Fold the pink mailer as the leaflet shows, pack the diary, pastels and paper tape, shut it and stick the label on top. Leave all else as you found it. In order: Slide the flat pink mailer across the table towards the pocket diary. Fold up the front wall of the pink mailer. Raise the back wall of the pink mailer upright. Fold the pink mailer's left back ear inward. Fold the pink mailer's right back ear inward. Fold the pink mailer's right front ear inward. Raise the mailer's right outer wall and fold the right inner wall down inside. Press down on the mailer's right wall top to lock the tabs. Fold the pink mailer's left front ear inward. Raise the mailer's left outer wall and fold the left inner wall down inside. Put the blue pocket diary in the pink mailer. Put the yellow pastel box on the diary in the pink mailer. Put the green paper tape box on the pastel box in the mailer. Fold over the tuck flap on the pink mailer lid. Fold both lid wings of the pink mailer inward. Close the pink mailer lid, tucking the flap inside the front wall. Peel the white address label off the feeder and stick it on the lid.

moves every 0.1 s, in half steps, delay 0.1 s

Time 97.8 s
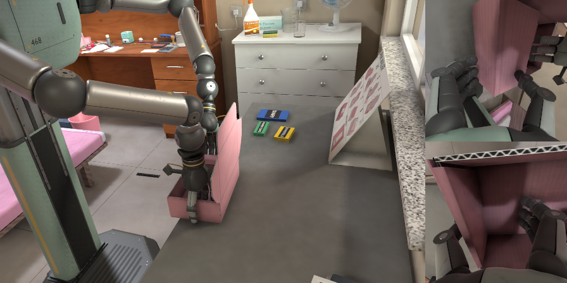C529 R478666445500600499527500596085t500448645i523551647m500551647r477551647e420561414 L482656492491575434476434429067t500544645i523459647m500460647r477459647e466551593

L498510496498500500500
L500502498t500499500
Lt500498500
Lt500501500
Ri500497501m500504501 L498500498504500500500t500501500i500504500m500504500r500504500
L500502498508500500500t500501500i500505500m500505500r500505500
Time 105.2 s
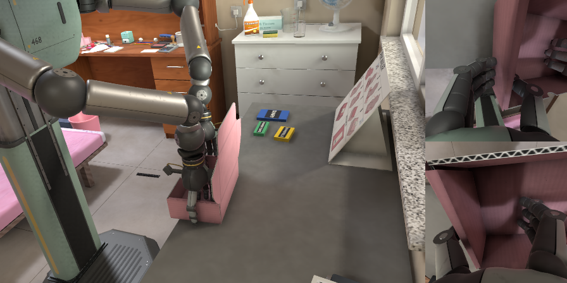C529 R478666445500600499527501596089t500448645i523548646m500555646r477548646e420561414 L483663494502595470473471408005t500516643i523493645m500493645r477493645e472546574

Ri500502502m500496501r500505501 L498506486522500494500
L498508488522498494500
Ri500502502m500499501r500505501 L500508488520498494500
Ri500503501m500499500r500505500 L500510490514500496500t500484493i500513495r500512494
L500510490506500498500
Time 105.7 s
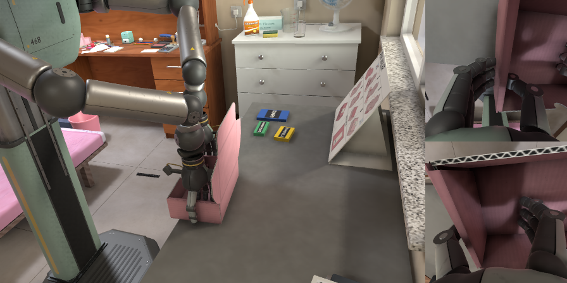C529 R478666445500600499527501596087t500447645i523549647m500552647r477549647e420561415 L482663493508599489473492404004t500514642i523493645m500493645r477493645e473545559

Rm500498500r500505500 Lt500482492i500512495m500512495r500509496
Ri500503501r500505500
hold
R494512502r500506500 L500508492
R496502506494502502500
R500496506492502496500i500504500 L504506492
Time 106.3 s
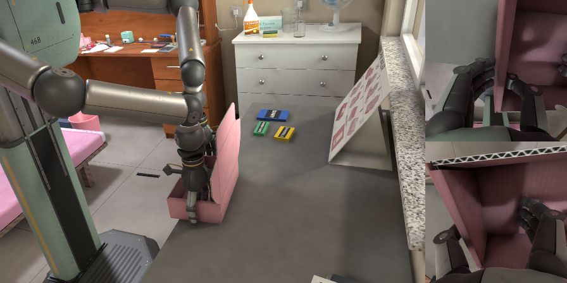C529 R478666444500600499527501596086t500447645i523550647m500551647r477551647e420561415 L482663493508599491473494404003t500514642i523492646m500492645r477492645e473545557

R506492504490502488500r500500499 L506506492
R516492496492502486500m500501500r500497500 L514506492500502500500
R524494490494504488500t500502500m500499500r500501500 L526506490500504500500
R532496488496504494500t500506500i500498500m500498500r500500501 L536508488500504500500
R538498488498506498500t500509500i500495500m500496500r500498500 L542508488500506500500
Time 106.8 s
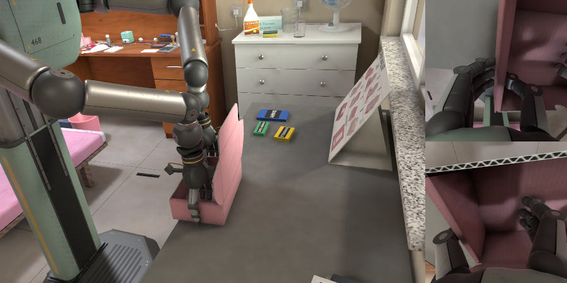C529 R482665444508599494530503595086t500447645i523553647m500550647r477554647e420561413 L486663491508599491471493404004t500514642i523492646m500492645r477492645e473544555

R538498488500506498500t500510500i500494500m500496500r500496500 L544508488500506500500
R532500490500504500500t500510500 L544508488500504500500
R524500494500502500500t500508500m500498500 L536508488500504500500
R512502498t500505500m500499500 L528506492498504500500
R504508504t500503500i500499500m500501500r500501500 L518506494
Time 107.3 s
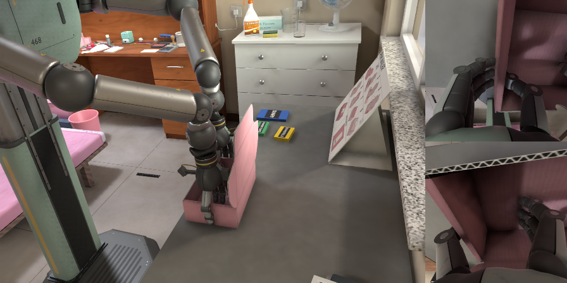C529 R491665440509599493534504594077t500451645i523549647m500546647r477551647e424560421 L497663487507599491467493406004t500514642i523492646m500492645r477492645e472545550

R500516506t500502500i500501500
R498518504t500501500m500502500r500502500
R496516504498500500500
Rt500501500i500503501 L502508496500502500500
Rm500501500r500501500
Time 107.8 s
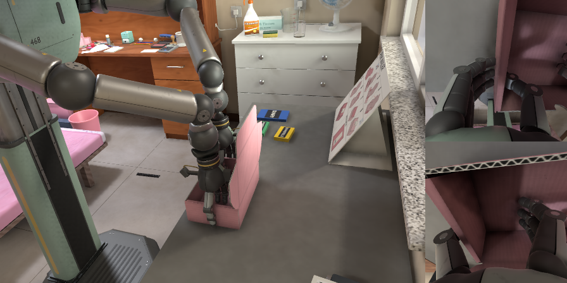C529 R492665440509599494534503594081t500449645i523547646m500547647r477553647e424561422 L499663487507599490467493406004t500514642i523492646m500492646r477492645e472545549

Rr500501500
Rm500501500
Lt500490496i500507497m500507497r500505498
Lt500499500i500501500m500501500r500501500
Lt500501500i500499500m500499500r500499500
Rr500501500
Lt500501500i500499500m500499500r500499500
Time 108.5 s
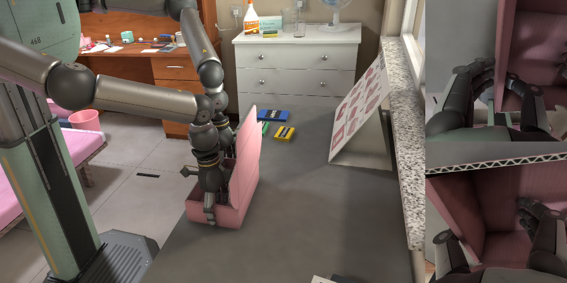C529 R492666440509599495534502594082t500448645i523547645m500548647r477553647e424561422 L499663487508599490466493406007t500515642i523490646m500490646r477490645e472545549

Rt500502500 Lt500501500
Lt500505500i500496500m500496500r500496500
Lt500513502i500488500m500487500r500486501
Lt500516502i500484499m500484499r500483500
Lt500513502i500485500m500485500r500485501
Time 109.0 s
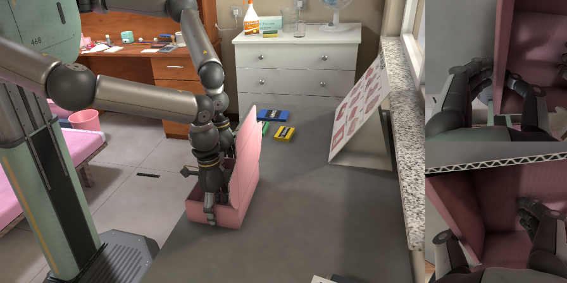C529 R492666440509599495534502594083t500448644i523547645m500548647r477554647e424561422 L499664486507599490466493406021t500522643i523483646m500483646r477483646e472546548

Lt500507501i500492500m500492500r500493500
Lt500502501m500497501
hold
Lt500498500
hold
L500498502t500499500
hold
L500496500
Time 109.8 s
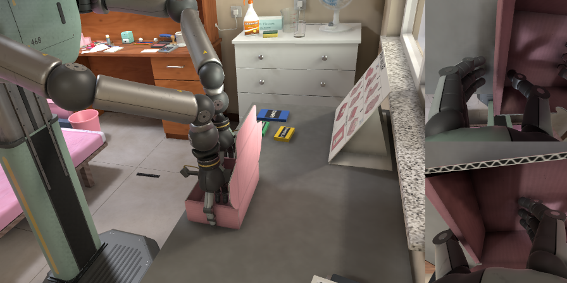C529 R492666440509599495534502594083t500448644i523547645m500548647r477554647e424561422 L499664487507599490466493406039t500530645i523473646m500472647r477473646e472546549

L500490500
L500482500
L500464500
L498436500
L498422500e508444512
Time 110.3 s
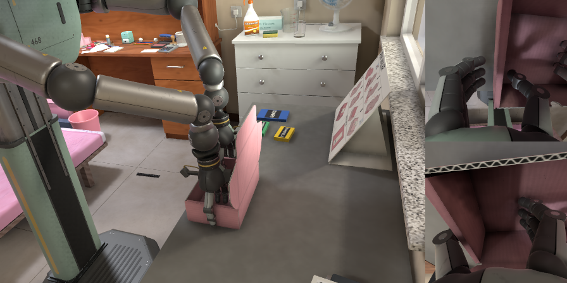C529 R492666440509599495534502594083t500448644i523547645m500548647r477554647e424561422 L499659487507599490466493406039t500530645i523473646m500472647r477473646e473543550

L500432502500498500500
L502452498500486502500
L506472494500462506500
L510484490498436510500
L512490486498416512500
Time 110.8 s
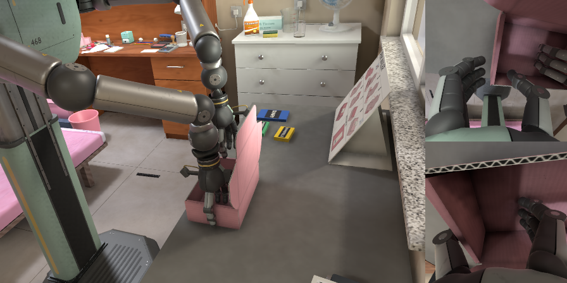C529 R492666440509599495534502594083t500448644i523547645m500548647r477554647e424561422 L500644486507599490479492402039t500530645i523473646m500472647r477473646e474533553

L512494486500408512500
L510496490500408512500
L508500496502412510500
L506506502504410508500
L506510504506412506500
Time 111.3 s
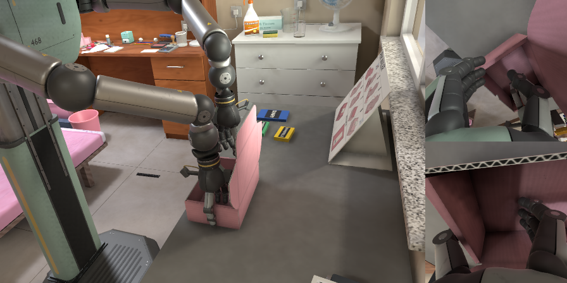C529 R492666440509599495534502594083t500448644i523547645m500548647r477554647e424561422 L503642483502600494559494419039t500530645i523473646m500472647r477473646e473540548

L506516506508420504500
L504520504506442504500
L500522502502472502500
L498524502
L500526502
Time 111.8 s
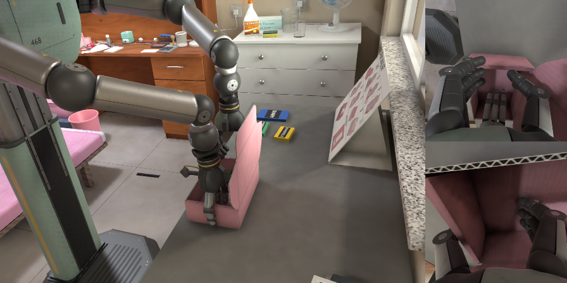C529 R492666440509599495534502594083t500448644i523547645m500548647r477554647e424561422 L504647484500600500594500467039t500530645i523473646m500472647r477473646e471546543

L500524502
L498528502
L498530504
Lm500499501
Lt500498500i500501500m500501501r500501500
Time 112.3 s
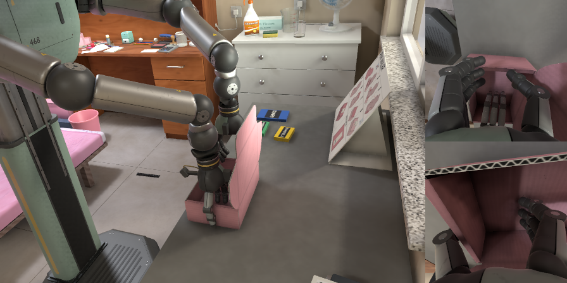C529 R492666440509599495534502594083t500448644i523547645m500548647r477554647e424561422 L504649484500600499594499467040t500528644i523473646m500471645r477473646e470548542

L498528504t500495500i500503500m500503501r500503500
Lt500493500i500504500m500504501r500504500
hold
Lt500495500
Rt500507501i500501502m500498500r500497500 L494516506t500498500i500498500m500503501r500498500
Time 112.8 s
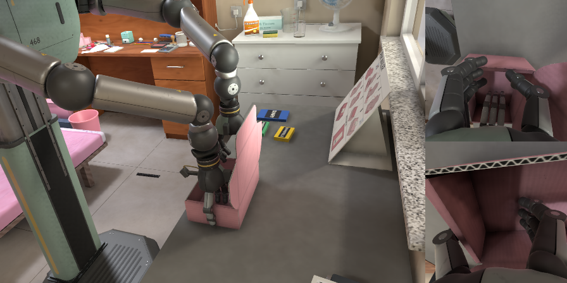C529 R492666440509599495534502594082t500448644i523547645m500548647r477554647e424561422 L505649484501600500594499467040t500526644i523476646m500469645r477476646e470548541

R496512502t500518500i500496502m500493500r500492501 L494492506t500512503i500485502m500492503r500485502
R494504498t500528497i500490501m500487499r500486500 L496468506t500526502i500470501m500478502r500470501
R492486494t500531496i500487501m500486499r500486500 L498448506500498500500t500534500i500469500m500471500r500469500e508464518
R488454492t500529495i500483500m500487499r500487499 L490446522500494498500t500527499i500476499m500478499r500476499e512454534
R486414492t500523494i500481498m500484498r500484498 L480452548498486498500e514460564
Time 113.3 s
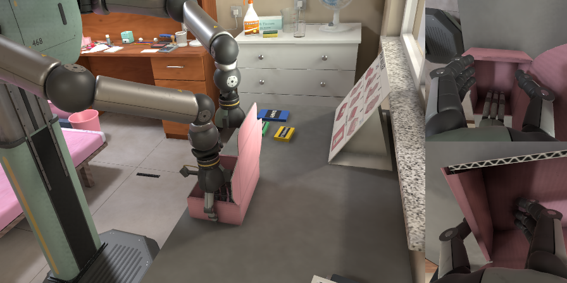C529 R492664439508599494534503594047t500471643i523539646m500536646r477541647e423560420 L504642485500600500595500468084t500550646i523449648m500448648r477448648e472544545

R482394492t500485503i500500501m500503501r500498500e500440458 L472456578496476498500t500508499e515458596
R480396492t500477504i500505501m500507501r500502500e498436460 L467462602496468498500i500498499e505464618
R486438496t500478504i500508501e500462482 L476478572496478500500
R494480500t500490501 L492494526
Rt500498500
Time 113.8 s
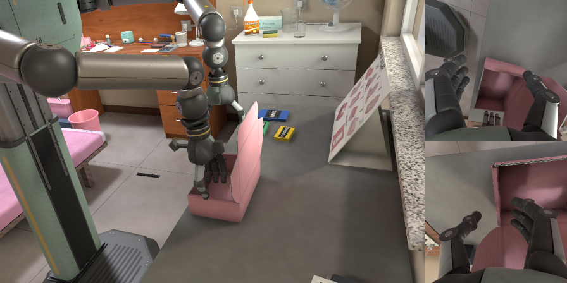C529 R488642438509599493534504594057t500462645i523536647m500536647r477536646e422547408 L498633504502600497599497487102t500561645i523440647m500441647r477440647e474534569

hold
hold
hold
hold
hold
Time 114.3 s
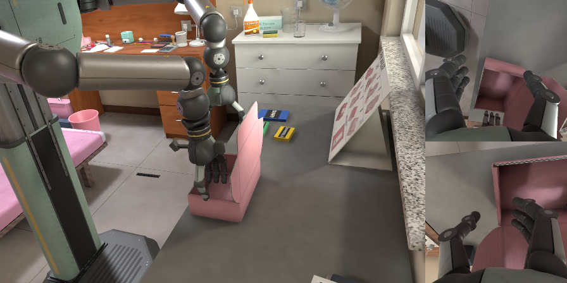C529 R488642437509599493534504594058t500461645i523537647m500537647r477537646e422547408 L499633503502600497599498487103t500561645i523440646m500441647r477440647e474534569

hold
R494488498 L492494514500496500500
R486474494502498500500 L484488536500490498500
R466462486502494500500e486466464 L471478586496474498500
R442458478500490500500e474448446 L457470634494458498500
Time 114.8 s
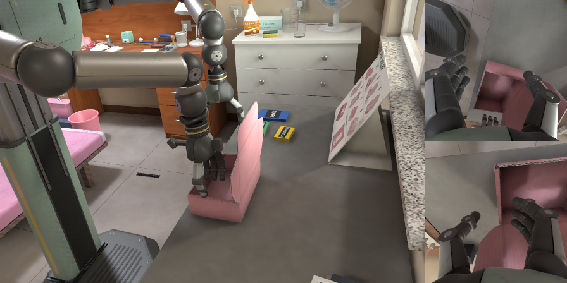C529 R487639436509599494533503594058t500461645i523537647m500537647r477537646e421546406 L497632509503600497600497493103t500561645i523440646m500441647r477440647e474533574

R418458467500480500500e456448428 L449468662492450498500
R396462457500468500500e429462412 L449470664490448498500
R382466445500458500500e409472407 L451474656490450500500
R370470435500452500500e391474407 L453474650492452500500
R362476429500448500500 L457478636494456500500
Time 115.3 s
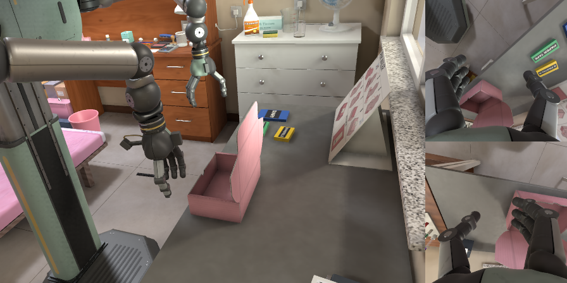C529 R461628425512599495506504600058t500461645i523537647m500537647r477537646e405533385 L484624552507599490592497539103t500561645i523440646m500441647r477440647e453531618

R360476429500444498500 L463480620494462502500
R362478431500444498500 L469486596494470502500
R368480435498446498500 L476488568496478500500
R380486439498450498500 L488494536498488500500
R398488447498458498500 L498498510
